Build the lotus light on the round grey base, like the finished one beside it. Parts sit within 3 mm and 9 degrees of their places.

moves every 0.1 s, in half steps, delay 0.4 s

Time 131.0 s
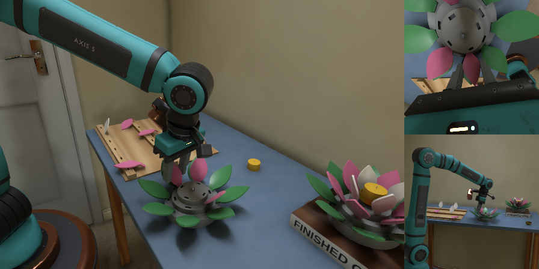C526 R484587373483597516434501425038

hold
hold
hold
R498474500
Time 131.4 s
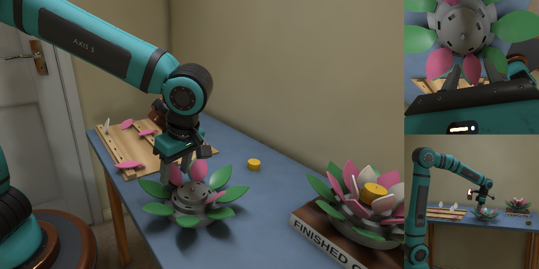C526 R484588373484597516434501425054

R498448502
R485420521498502502500
R469412546498506502504
R444428584496516502500
R426456611492528499500
R417490629490540499500
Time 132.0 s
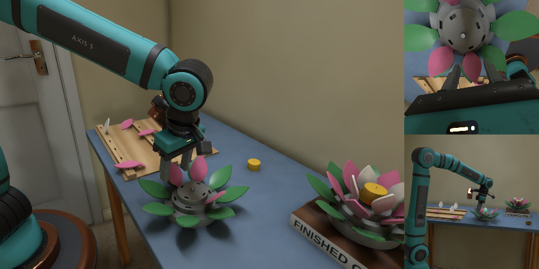C526 R484583373484597516434501425054

R415510635488546499500
R415522635488552499500
R413526634488556499500
R413526634488562499500
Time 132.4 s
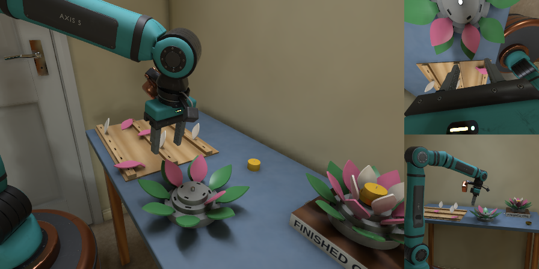C526 R475572388485598514426498433058

R413528634490564497500
R413528634490564497500
R413528634490564495500
R415528635490564495500
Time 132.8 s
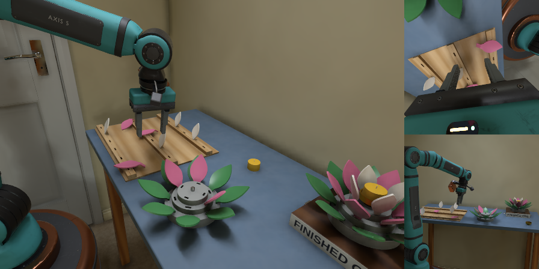C526 R460576411489599509409494460058

R415528635492562495500
R415528635494560496500
R415528635494554496500
R417528631496548496500
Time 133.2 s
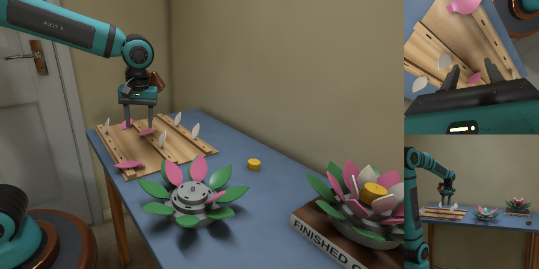C526 R446580435494600505400494498058

R422526621498540496500
R435520598498530496500
R451514573500520498500
R471508542
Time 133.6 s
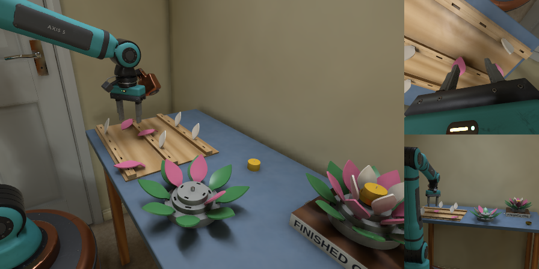C526 R431585458498600501405498532058

hold
hold
hold
hold
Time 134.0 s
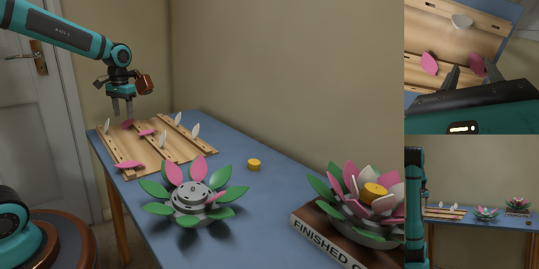C526 R421589474501600499412501548058

hold
hold
R500498498
hold
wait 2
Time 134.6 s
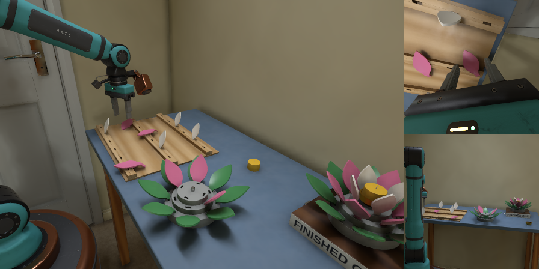C526 R420589476500600500413500549058

R500514498
R500532498
R500546498
R498548498
R498540500
R498532498
hold
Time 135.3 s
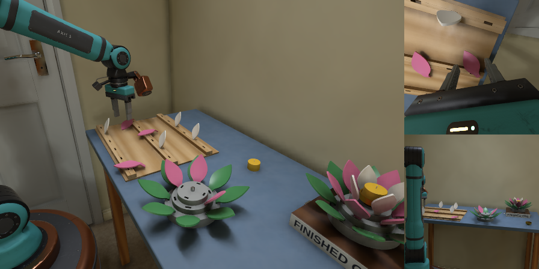C526 R421593476500600500413500549058

R500506498
hold
R498498500500502500500
R492498503500506500500
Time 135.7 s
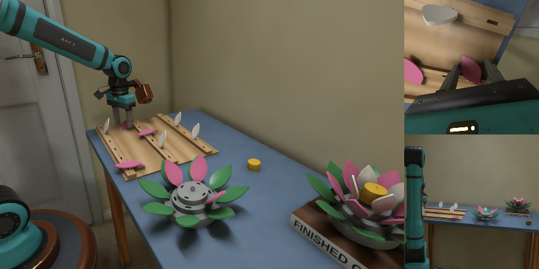C526 R420600476500600500413500549058

R488498505500512500500
R484498507500520500500
R485498507500524500500
R485498507500526500500
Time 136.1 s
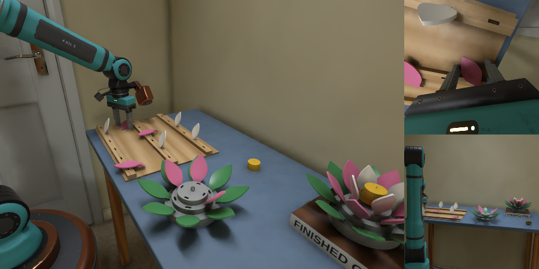C526 R420601476500600500413500550058

R487498507500526500500
R487498507500526500500
R489498507500524500500
R494498504500518500500
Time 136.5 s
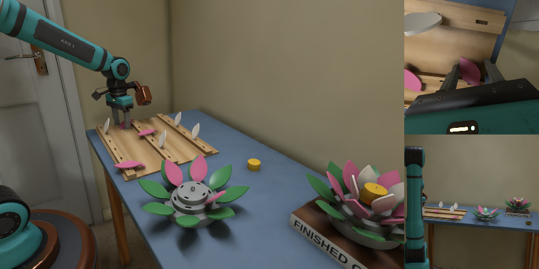C526 R418601477500600500420500561058

hold
R500498496
R502496494
R502480496504498498500
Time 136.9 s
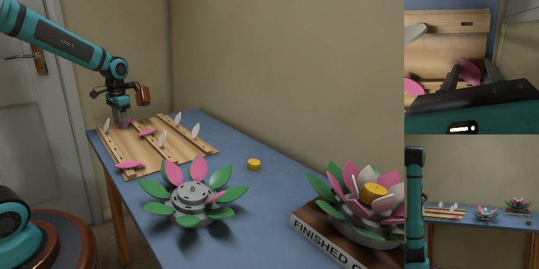C526 R416601479500600499430500572058

R502466498508496495497
R504460502521490485500
R506464506534484476500
R507470509544480469500
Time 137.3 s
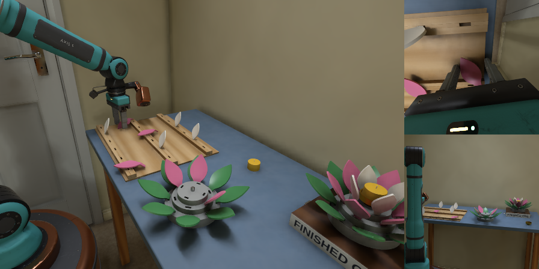C526 R416600478500600500431500572058

R507474509548478465500
R509474509549480461500
R510474507547480461500
R508474505538484464500
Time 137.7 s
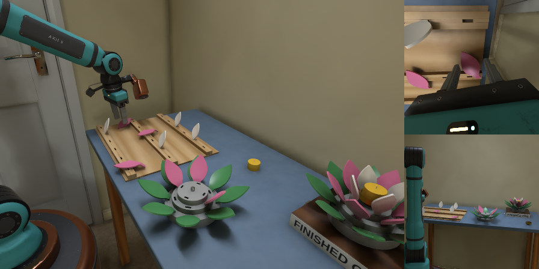C526 R417594479511598517425497566055

R508476503530486472500
R504484500519492481500
hold
hold
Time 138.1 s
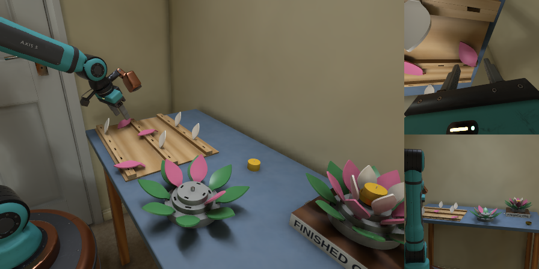C526 R419590481528585544417498556055

hold
hold
R498520502504490502500
R498540504508482503500
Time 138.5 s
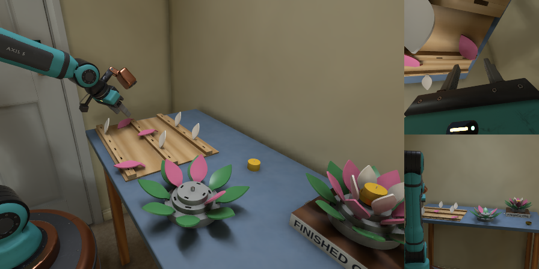C526 R420588481533579552415500553055

R500552504508484503500
R500548500
R498532498
R498514498502498500500
hold
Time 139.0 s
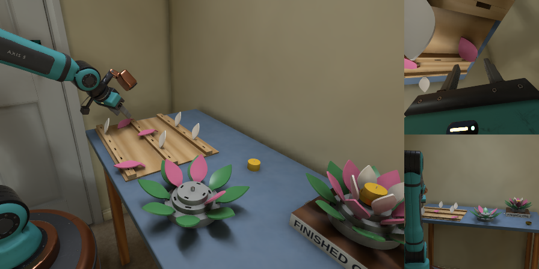C526 R420592481528578556412498547055

hold
hold
hold
R498498498500500500481
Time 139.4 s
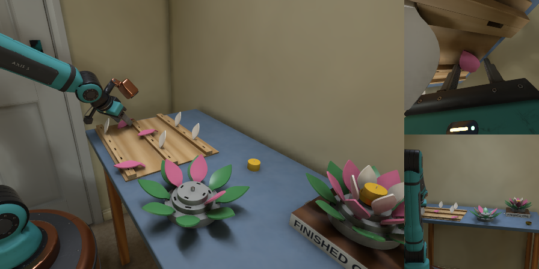C526 R420598482527577558411497545055

hold
hold
hold
R500498500
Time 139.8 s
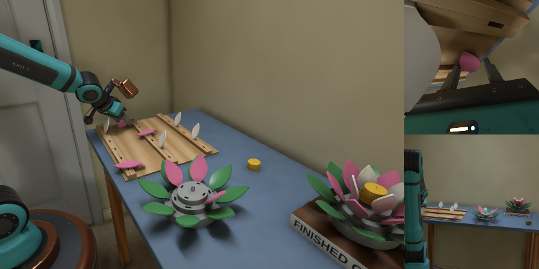C526 R420598482527577559411497545048

hold
hold
R500478496
R505456486500502500500
